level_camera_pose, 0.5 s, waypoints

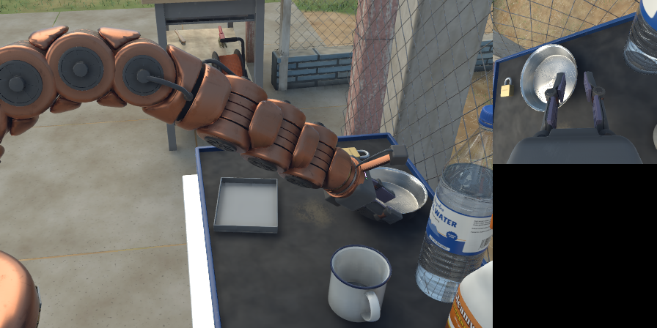R 247 554 694, 70 65 29, 9 32 -94, 32. Camera 1578, 0 56 83, 100 0 0
R562638424570565529509532406032

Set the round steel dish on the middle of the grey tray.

R568644426571565528509532406000
